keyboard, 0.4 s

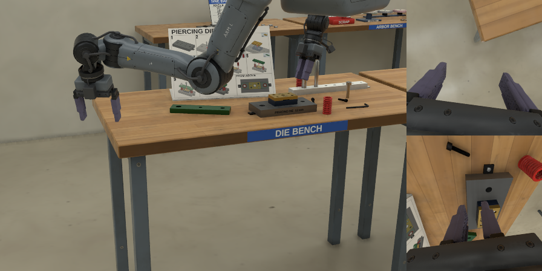R 368 454 1998, -28 93 -25, 49 -9 -87, 26. L -302 449 1493, 6 97 24, 98 -1 -19, 94. Base. Camera 566, 0 32 95, 100 1 0

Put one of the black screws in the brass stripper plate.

R> d14 f3 w14 k11 e31 l10
